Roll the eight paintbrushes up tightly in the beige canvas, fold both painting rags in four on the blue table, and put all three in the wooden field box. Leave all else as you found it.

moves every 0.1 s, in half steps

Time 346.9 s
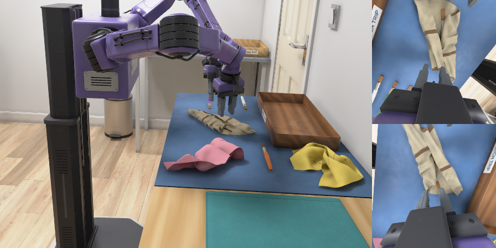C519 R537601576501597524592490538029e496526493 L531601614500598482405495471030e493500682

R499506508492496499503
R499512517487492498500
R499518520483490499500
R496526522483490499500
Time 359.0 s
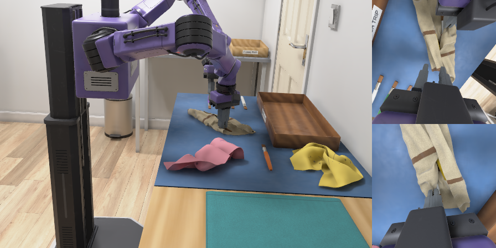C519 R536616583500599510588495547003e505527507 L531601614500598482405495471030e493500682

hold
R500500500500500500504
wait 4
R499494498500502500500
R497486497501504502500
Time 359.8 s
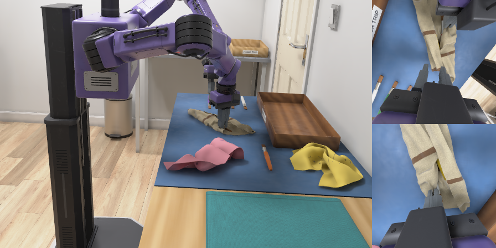C519 R536615583500599510588495547003e505527507 L531601614500598482405495471030e493500682

R495474494501506504500e492494488
R489464491502510506500e487488482
R484458488501512507500e483484478
R476456484501514507500
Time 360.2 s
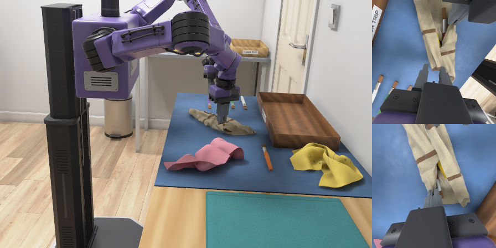C519 R534609581498599512591497541003e503525504 L531601614500598482405495471030e493500682

R469460482502516509500
R463466479502516509500
R458474479504516510500
R453482477501518510500
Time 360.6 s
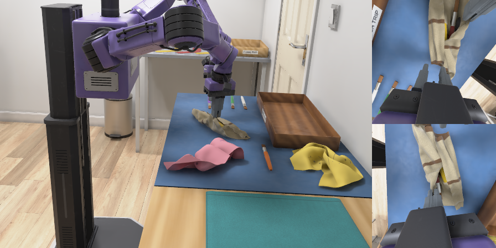C519 R528604577494599514595501533003e498521499 L531601614500598482405495471030e493500682

R451490477502518511500
R451498477501516510500
R449504478504516510500
R450512480502516509500e477510467
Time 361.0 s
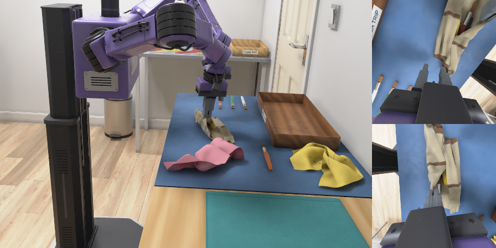C519 R519603574490598515597506523003e494520493 L531601615500598482405495471030e493500682

R453518483502516509500
R458520486502516509500
R468520488501512507500
R478516493500508506500
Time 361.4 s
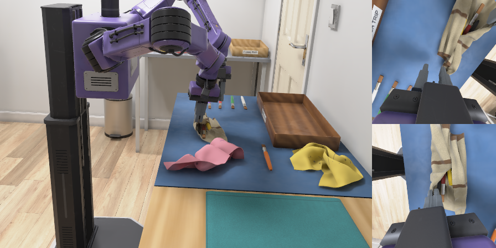C519 R513607571487598517598510515003e491522489 L531601614500598482405495471030e493500682

R489508496500504503500
hold
hold
hold
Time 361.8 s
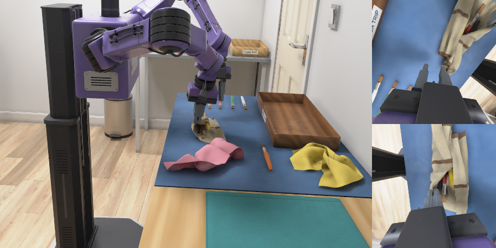C519 R512607571487598518598511514003e491522488 L531601614500598482405495471030e493500682

hold
L499502493502502499500
L498504486504506499497
L496510474507512499500
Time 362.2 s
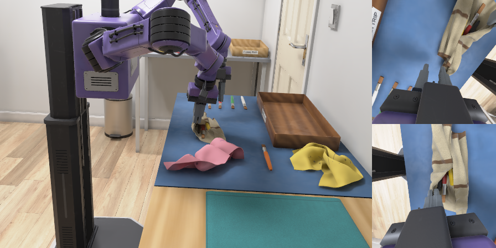C519 R512607571487598517598511514003e491522488 L531602613500599483404495472027e493500680

L495516467509516498500
L494524463510518496500e523512451
L494532463512518495500
L494538466510516496500
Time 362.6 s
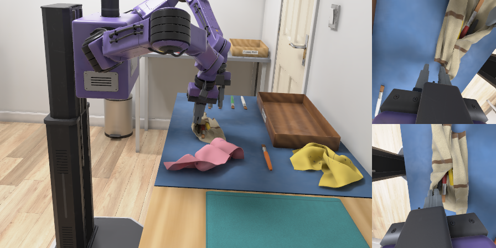C519 R512607571487598517598511514003e491522488 L530606607500599490402498482027e497501673

L494544468509514498500
L492550475
L491552481
L494546490
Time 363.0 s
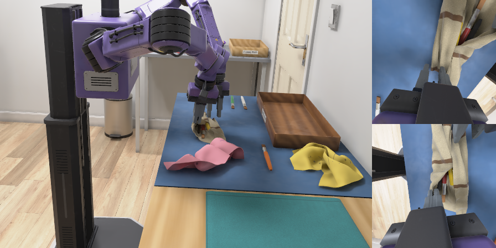C519 R512607571487598518598511514003e491522488 L529614603500600493401499487027e500504664

L495536494
L497520497
hold
hold
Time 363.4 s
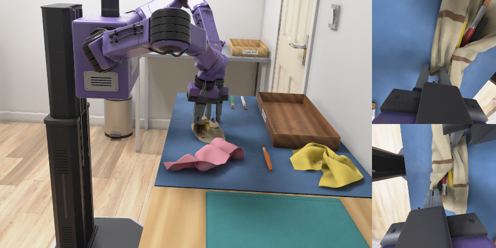C519 R512607571487598518598511514003e491522488 L529618602500600493401499487027e502506662

hold
hold
hold
hold
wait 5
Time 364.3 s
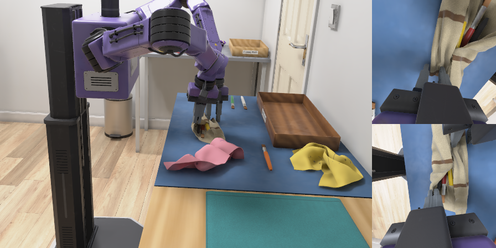C519 R512607571487598518598511514003e491522488 L529618602500600493401499487027e502506662

L500500500500500500495
L498500501
L497502500500500500495
L496502501
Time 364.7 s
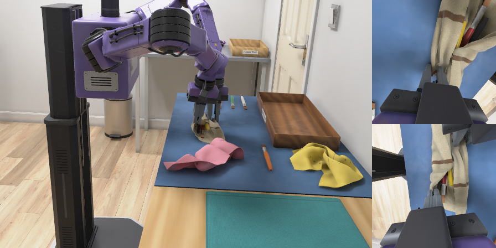C519 R512607571487598518598511514003e491522488 L529618602500600493401499487017e502506662

L496500501500500500495
L496500501
L497500500500500500497
L497500500
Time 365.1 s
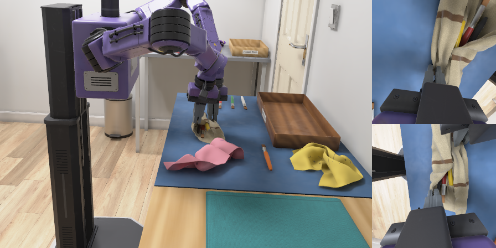C519 R512607571487598518598511514003e491522488 L528618602500600492401499487008e502506662

L497500500500500500497
hold
L498502501500500500497
hold
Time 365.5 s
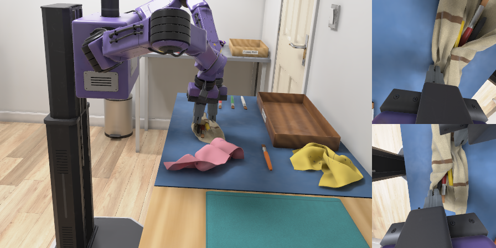C519 R512607571487598518598511514003e491522488 L528618602500600492401499487003e501506662

hold
L500502500500500500504
hold
L501500502500502500500
R497502500500502500500 L504496502
R494502500500504500500 L508490503500506497500
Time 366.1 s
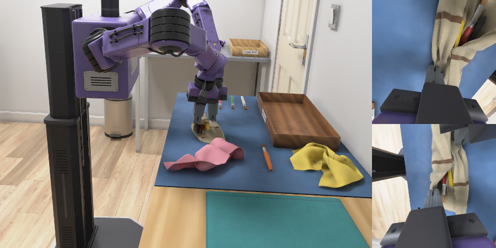C519 R512608571487598518599511513003e491522488 L528618603500600493401499488003e501506662

R492504499498506501500 L517482507498510494500
R490504498498506501500 L526476512498514491500
R490506498498506501500 L534476518498516491500
R489506499500508503500 L540480521498516491500
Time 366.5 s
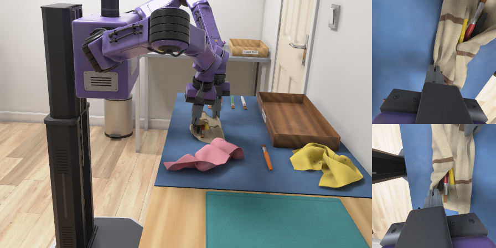C519 R510608570487598517599511510003e490522488 L531614604504600491400503494003e500505665

R489506499500508503500 L542484524498516491500e502512538
R489506499498508501500 L545488527498516491500e503514540
R487504498498508501500 L548490527499516493500
R486504499498508501500 L548492527499516493500
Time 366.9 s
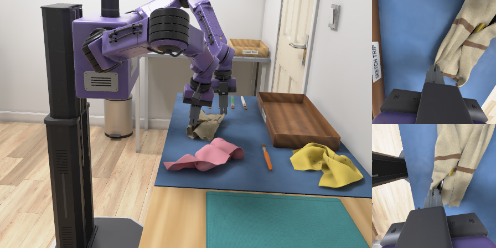C519 R508609570487598518599512505003e490522488 L540612609507599489400508505003e501507672

R487506498498508501500 L546494529499514493500
R487506498498508501500 L546496529498514491500
R487506498500508503500 L546498529498514491500
R486506499500508503500 L546498529498514491500
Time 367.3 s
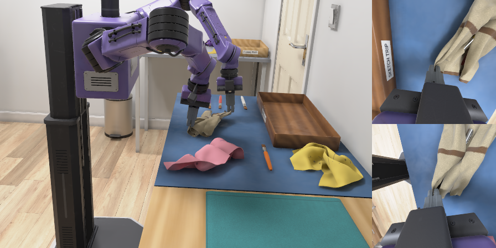C519 R506610570488598518599513500003e489522487 L547611613510599487402512514003e501509677

R485506498498506504500 L546500529498514491500
R486506496497504503500 L541500526499512490500
R485506495497502503500 L535498522501510492500
R485504495497500503504 L526498517
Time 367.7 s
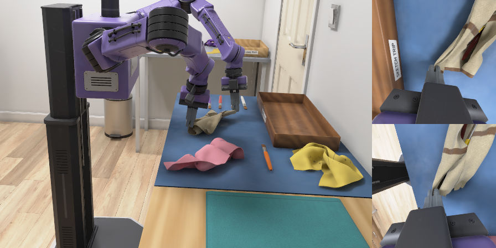C519 R506611571489598519599512496004e489522487 L552611616511598483403515522003e502513681

L520498514
R486502493497498505500
R488504492
hold
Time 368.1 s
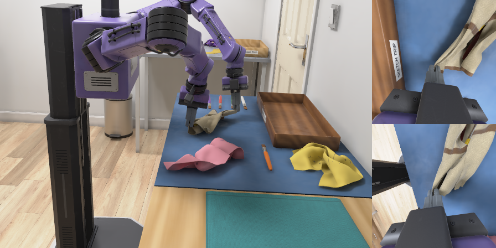C519 R506611571490597520599512495004e489522487 L552611616511598483404515522003e502513682

hold
hold
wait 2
R492506497 L512504511
R497510500 L511508509
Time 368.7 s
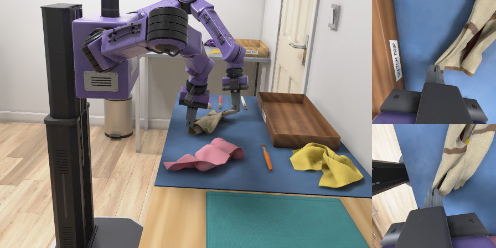C519 R506611571489597520599512495004e489522487 L552612616511598483404515522003e502513682

R503516503 L509514508
R505518506 L507518505
R508518506e520512517 L505518503
R508514506 L503518503
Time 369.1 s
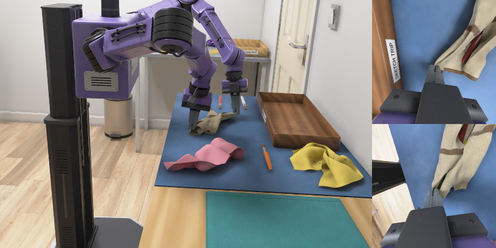C519 R508613572488597519599513496003e492523490 L552614616512598484404516522003e503514680

R504510505
hold
hold
hold
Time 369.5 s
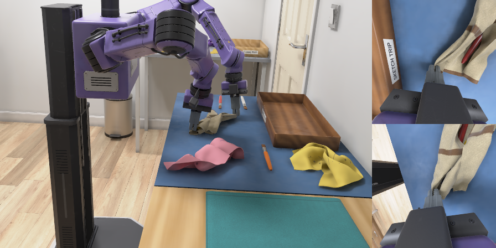C519 R509615573488598518599513496003e493523491 L552616616513598484404516522003e503514680

hold
R496502498498498501510
R497502500498498501508
hold
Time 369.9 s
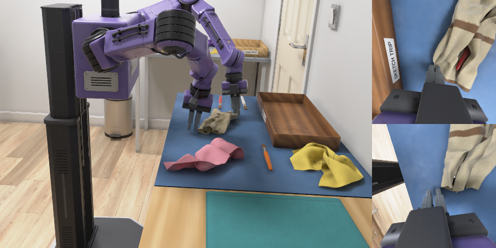C519 R509615573487598518599514497011e494523491 L553616617514598485404517521003e503514680

R500500500
R500498500500500500511
hold
hold
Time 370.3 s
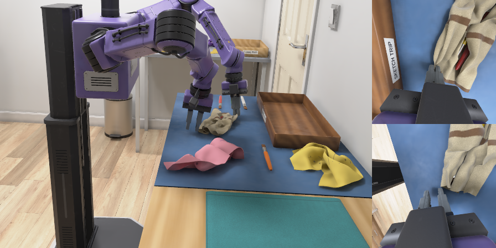C519 R509615573487598518599514497022e494523491 L553616617514598485404517521003e503514679

R500500500
R500496500500500500504
R502478499500504500500
R504454499500506497507
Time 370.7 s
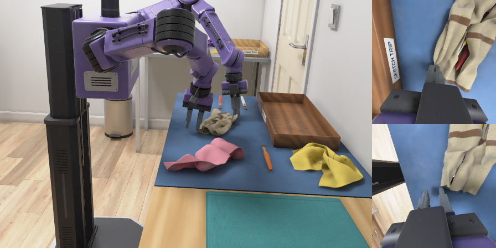C519 R509613573487598518599514495033e493523491 L553616617514598485404517521003e503514679

R514426504500510494500
R523410512501512492508e475462493
R537404518501514492500
R547410523502516490509
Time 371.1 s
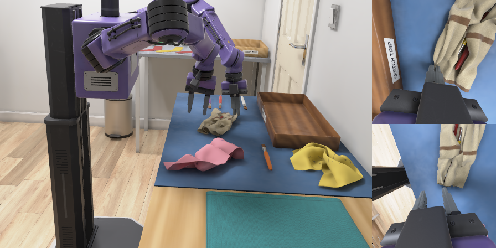C519 R513598575493598519599509488050e489517490 L553616617514598485404517521003e503514679

R547430523502516490500
R541452520502516490500
R526474515502512493500
R514488507
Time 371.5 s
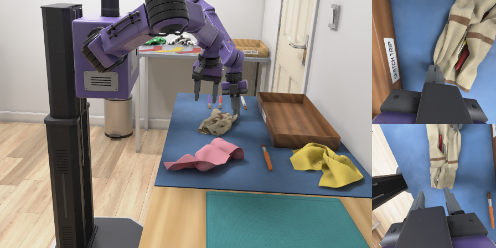C519 R519590578500598521598504480050e488512492 L553616617514598485404517521003e503514679

hold
hold
hold
hold
R506504498497504500497
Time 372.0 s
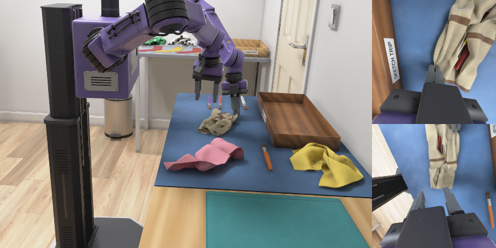C519 R520590578500598521598504480050e488511492 L553616617514598485404517521003e503514679

R514510495494510500500
R527524492491516502495
R538538488487522503500
R543554486486526505495e534506539
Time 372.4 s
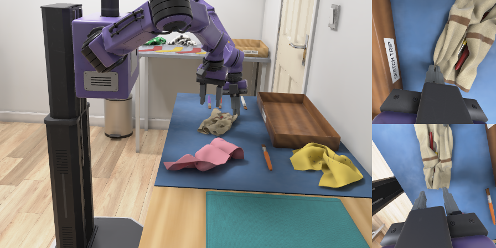C519 R524594576501599515595504470039e490511496 L553616617514598485404517521003e503514679

R545564485484526503500e538512541
R541572486487524503495e537520537
R536574487489518502500e536524532
R529578488
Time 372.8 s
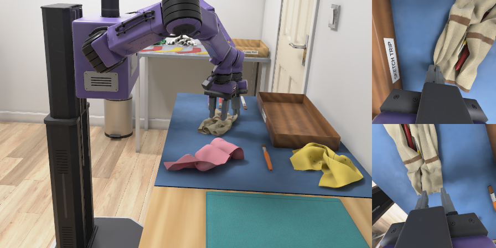C519 R530605574500600508591503458034e497513502 L553616617514598485404517521003e503514679

R525578489497506500500
R516568491
R509552495
R503530497
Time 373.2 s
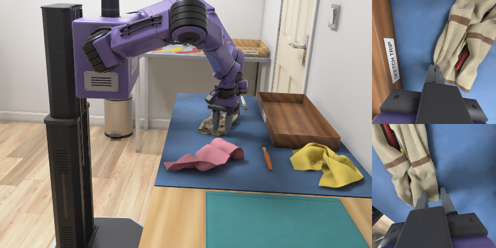C519 R534618573500600507590503456034e501519505 L553616617514598485404517521003e503514679

R500514500
hold
hold
hold
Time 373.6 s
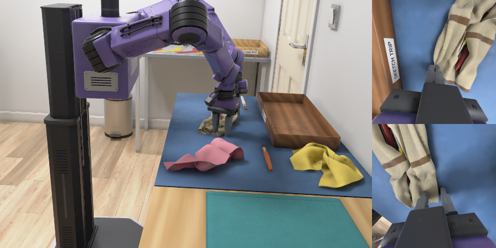C519 R534618573500600507590503456034e502519505 L553616617514598485404517521003e503514679

R502502499500500500495
hold
R504502499500500500495
R506502498
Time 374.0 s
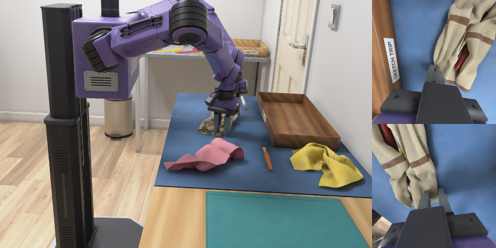C519 R534618573500600507590503456024e502519505 L553616617514598485404517521003e503514679

R506502498500500500495
R506502498
R505502496500500500495
R505502496
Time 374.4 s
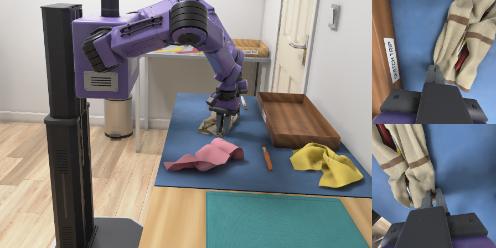C519 R535618572500600507590503456014e502520505 L553616617514598485404517521003e503514679

R503502497500500500495
hold
R502502499500500500497
hold
